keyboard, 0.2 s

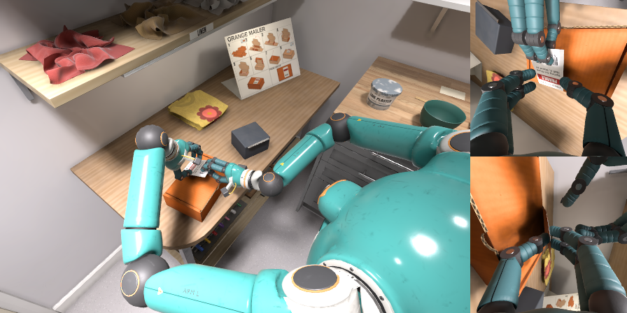R -84 671 522, -84 29 45, -26 -96 12, 0, tips 0 -5 144, 12 7 146, -12 7 146. L -129 632 511, 26 88 40, -38 47 -79, 37, tips 0 26 144, 12 -28 146, -12 -28 145. Base. Camera 1582, 1 76 65, 100 -2 0

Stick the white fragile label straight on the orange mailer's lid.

R> thumb 0 -1 1 middle 0 -1 -1 L> f10 w18 i4 q1 l2 x6 thumb 0 -3 0 index 0 5 0 middle 0 5 0
